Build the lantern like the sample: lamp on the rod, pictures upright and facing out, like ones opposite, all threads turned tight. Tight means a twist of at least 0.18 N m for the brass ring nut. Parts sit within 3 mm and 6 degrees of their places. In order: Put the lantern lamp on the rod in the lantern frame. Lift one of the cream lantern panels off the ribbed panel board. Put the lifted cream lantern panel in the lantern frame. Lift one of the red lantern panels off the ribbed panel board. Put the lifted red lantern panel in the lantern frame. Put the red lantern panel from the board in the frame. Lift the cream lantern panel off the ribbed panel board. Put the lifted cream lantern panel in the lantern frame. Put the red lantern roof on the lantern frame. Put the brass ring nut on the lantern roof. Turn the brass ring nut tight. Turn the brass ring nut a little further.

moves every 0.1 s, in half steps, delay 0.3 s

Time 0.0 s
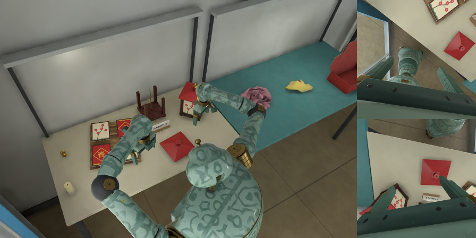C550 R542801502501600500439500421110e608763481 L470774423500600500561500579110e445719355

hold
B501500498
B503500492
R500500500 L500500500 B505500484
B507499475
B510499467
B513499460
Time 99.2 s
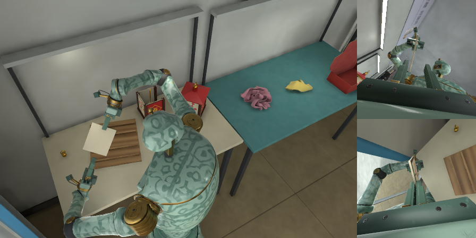C550 R422761449462580454488545588003e488744523 L406794427537420546512455412040e403794346

L502472527501500501500
L503464534
L509460534501500501500e490474524
L514462525
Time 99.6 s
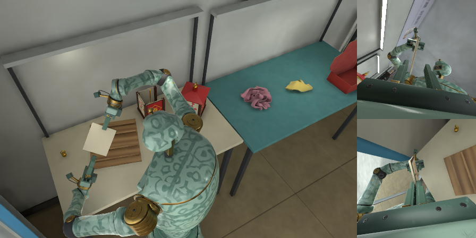C550 R422761449462580454488545588003e488744523 L407791429537420546512455412040e403793347

L514470517
L510480510500500500500
L504488504
L501496501
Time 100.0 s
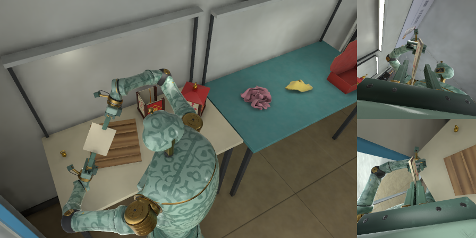C550 R422761449462580454488545588003e488744523 L409783436538419546513456411040e401788351

hold
L501500499500500500460
hold
hold
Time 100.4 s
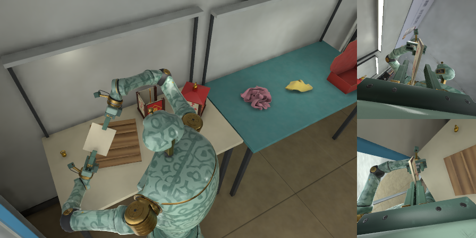C550 R422761449462580454488545588003e488744523 L409781437538419545512456411040e401787351

hold
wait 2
R501500501500500500527
hold
hold
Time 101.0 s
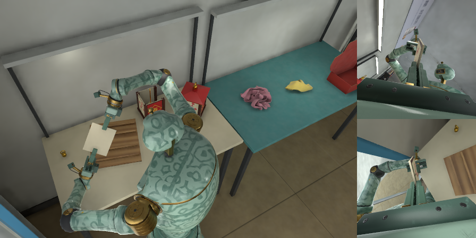C550 R422761449462580454488545588003e488744523 L410782437538419546512456411003e401787351

R501498499
hold
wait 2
R506488506
R511474514
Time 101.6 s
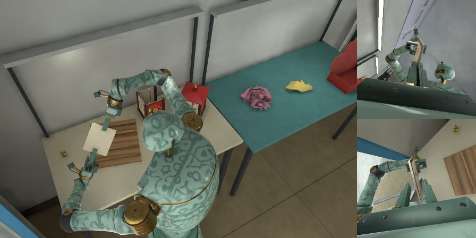C550 R422761449462580454488545588030e488744523 L409782437538419545512456411003e401787351

R521456524
R526446531
R524452527
R516466518
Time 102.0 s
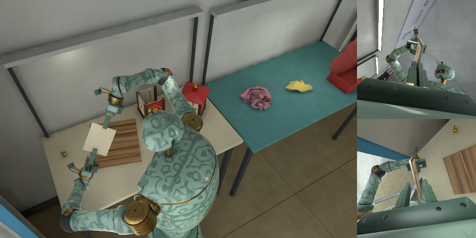C550 R423758451462580454488545588030e489743523 L409782437538419545512456411003e401787351

R509482508
hold
hold
hold
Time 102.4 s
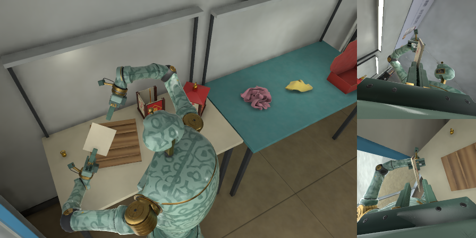C550 R428749456462580454488545588030e495739525 L410782437538419545512456411003e401787351

B500500497
B499499489
B497497476
B496495463
B494494450
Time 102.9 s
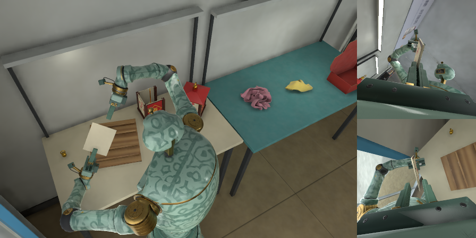C550 R429749457462580454489545589030e497739525 L410782438539419545511456411003e400787353

B493493441
B492492433
B492492426
B491491422
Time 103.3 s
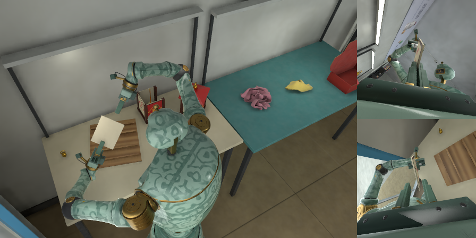C550 R441749469456580460501545589030e518739527 L420782452544419539499456410003e399787369

B491491423
B491491424
B492492427
B493492432
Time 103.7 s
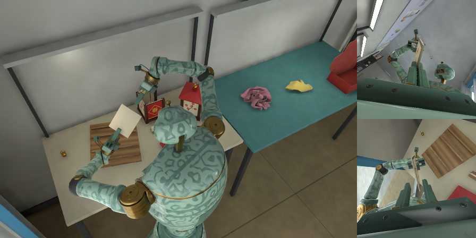C550 R465749484448580471521545587030e552739523 L440782472552419528479456413003e401787396

B493493442
B494494452
B496496463
B498497476
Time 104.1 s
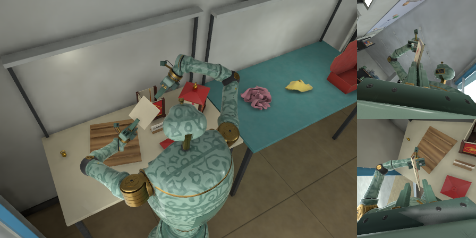C550 R486749492443580480536545582030e575739516 L460782485556419519464456418003e406787415

L498500500 B499499489
B500499492
B502498484
B503496471
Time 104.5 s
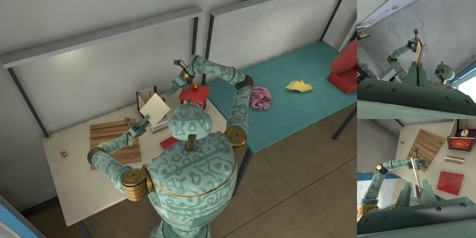C550 R497749494442580486544545578030e591739509 L471782490558419513456456422003e412787427

B505495458
B506494448
B507493438
B508491431
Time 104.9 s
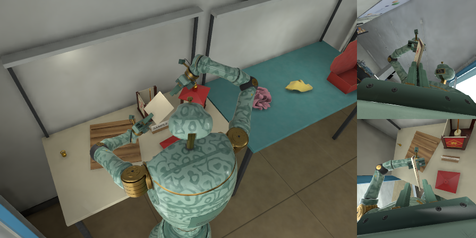C550 R504749497441580490549545575030e597739506 L477782494558419510451456425003e414787434

B508490426
B508490422
B508490421
B508491424
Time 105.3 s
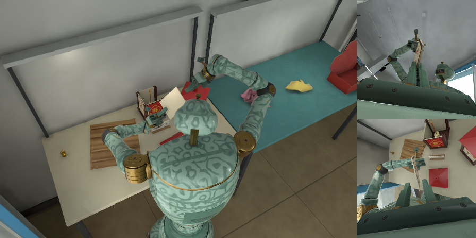C550 R524749504440580501562545565030e617739496 L498782506559419498438456435003e424787457

B508491428
B507492434
B506493443
B505494454
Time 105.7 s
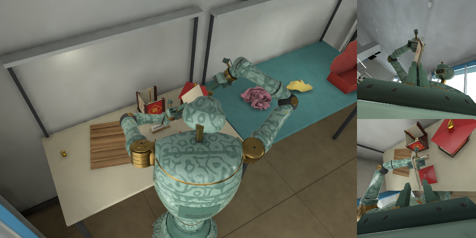C550 R551749505442580514575545549030e639739477 L526782514557419485425456451003e442787482

B504495465
B503497479
hold
hold
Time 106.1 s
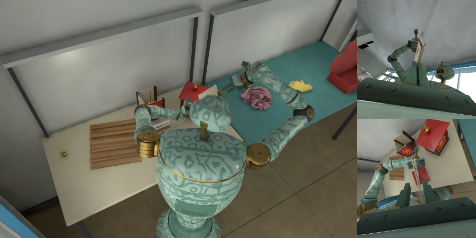C550 R571749503445580524582545536030e655739457 L547782515554419476418456464003e463787501

hold
hold
hold
hold
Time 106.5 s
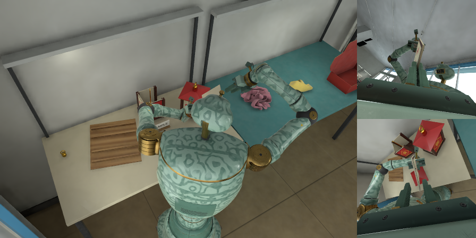C550 R572749503446580525582545535030e656739456 L549782515554419475417456465003e464787502

hold
hold
E510501
E533505
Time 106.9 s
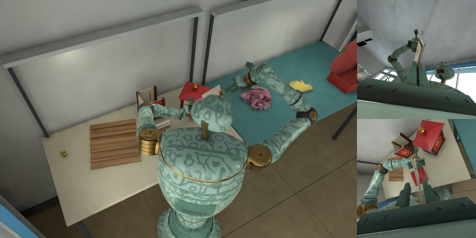C550 R573749503446580524582545535030e656739456 L549782516554419475417456465003e464787502

E566510
E600516
E625520
E636522
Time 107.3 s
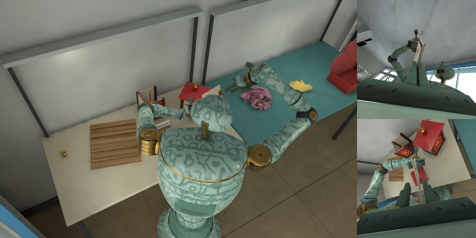C550 R573749503446580524582545535030e656739456 L549782515554419475417456465003e464787502

E632522
E612518
E580513
hold
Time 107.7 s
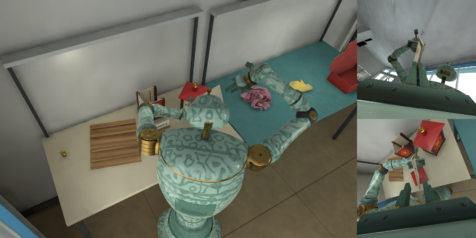C550 R573749503446580524582545535030e656739456 L549782515554419475417456465003e464787502

hold
hold
hold
hold
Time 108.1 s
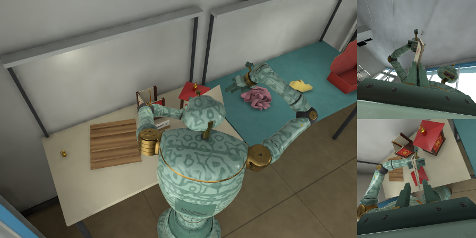C550 R573749503446580524582545535030e656739456 L549782515554419475417456465003e464787502

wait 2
L487496510491500501500
L474494526482500501500
L449488550467498501500
L432484569454498502500
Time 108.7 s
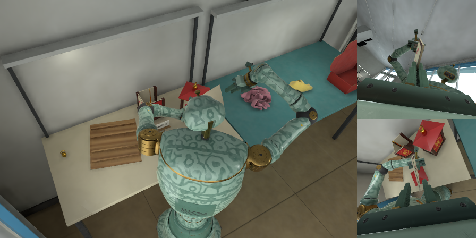C550 R573749503446580524582545535030e656739456 L549782516554419475417455466003e463787502

L422484578443498502500
L425486577439498501500
L436490565438496498500e433476479
L453492552439494496500
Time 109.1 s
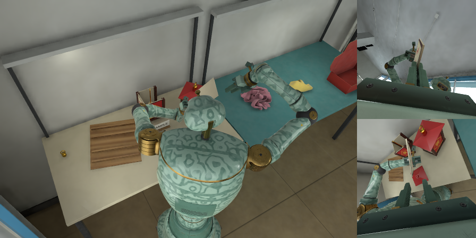C550 R573749503445580524582545535030e656739456 L540780526556417494419447476003e454787500

L466496540439494496500
L472500532440494494500
L473502530440492494500
L473502530440492494500e461474479
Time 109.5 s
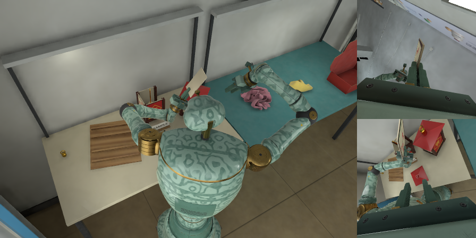C550 R572749503445580524582545535030e656739456 L526778540555423532419441500003e440782496

L473504528440494494500e464464483
L474504526440492494500
L472506525440490493500
L470506525441486491500
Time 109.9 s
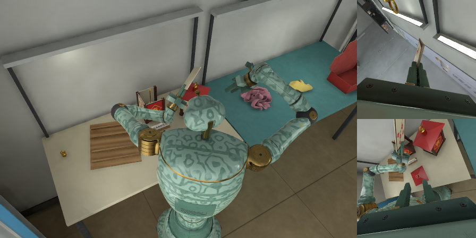C550 R572749503445580524582545535030e656739456 L521778547551444566417449521003e430777491

L470508525442484489500
L470508525442482489500e490462498
L469508522440482488500e496456500
L470508520442482489500e497456501
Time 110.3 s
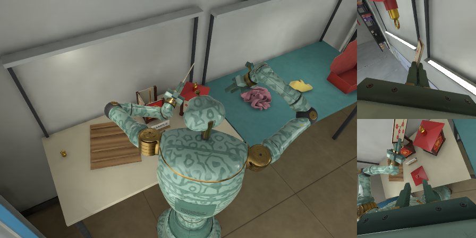C550 R572749503446580524582545535030e656739456 L515779553544476587413465535003e424771487

L471510518442480489500e500454504
L470510516442480489500
L467508517442478489500
L465506516444474490500
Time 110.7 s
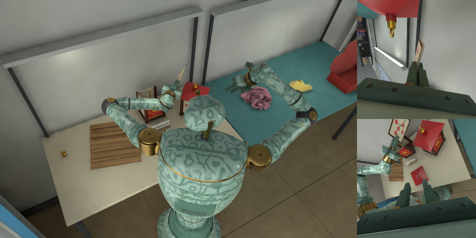C550 R573749503446580524582545535030e656739456 L509781558532513594407488534003e422763487

L463506517445472492500
L461506516444472494500
L459504515444470494500
L460502514445470492500
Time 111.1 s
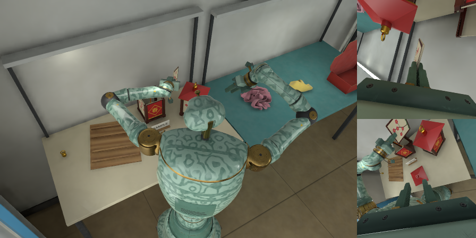C550 R572749503446580525582545535030e656739456 L501783562518553583402507516003e425751489

L460502512447470493500
L460500512446470495500
L461498510446470495500
L463496511448470496500
